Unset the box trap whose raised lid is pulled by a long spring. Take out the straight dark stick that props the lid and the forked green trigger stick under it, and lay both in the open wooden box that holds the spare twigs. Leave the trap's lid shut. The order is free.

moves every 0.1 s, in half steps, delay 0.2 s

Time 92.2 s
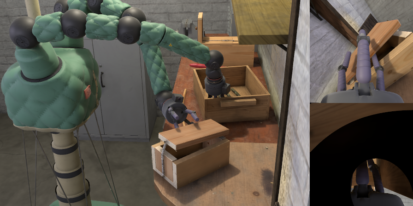C526 R554685611510595528407520468031e468590583 L515655521525491404407526473068e471591625

hold
R497484499 L498496501507500503500
R495468496 L499498498515500505500
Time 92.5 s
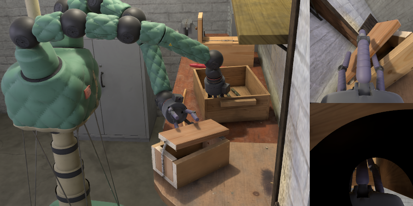C526 R554685611510595528407520468031e468589583 L515655521525491404407526473068e471591625

R492442491 L500498496527500507500
R489422486 L500498493536500509500
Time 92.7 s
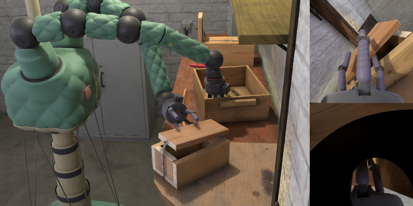C526 R554684611510595528407519468031e468589583 L515655521525492404407526474068e471590625

R489406481 L501498490541500510500
R489398481 L501500490541500510500
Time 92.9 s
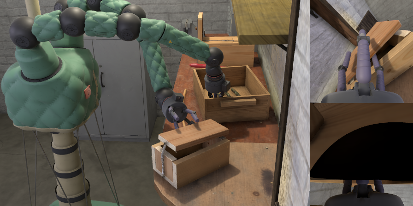C526 R554680610510595528407520468031e468585582 L515656520525499403406525475068e471586625

R486396480 L499502491541500510500
R478398483501500502529 L499502491541500510500
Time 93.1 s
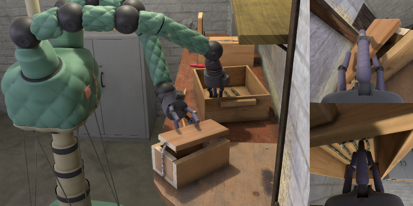C526 R553673608511595528407520468031e467577580 L515656519525512404406525479068e470580625

R465402484 L499500494538500510500
R451406488 L499500498534500510500
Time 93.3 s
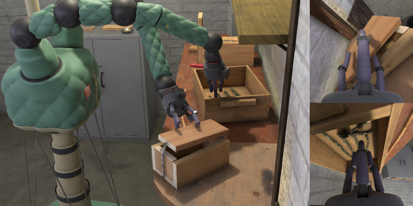C526 R552664607511595528407520468031e466570578 L515657519524525406405525482068e470575625

R437414491 L497498507523500507500
R430422493 L495494515
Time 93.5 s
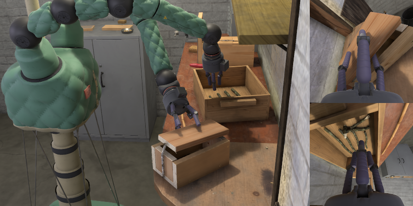C526 R549653605511595529407520468031e461557574 L516657518523540411404524486068e468569623

R440440496 L493492520504500500500
R457456498 L493494523
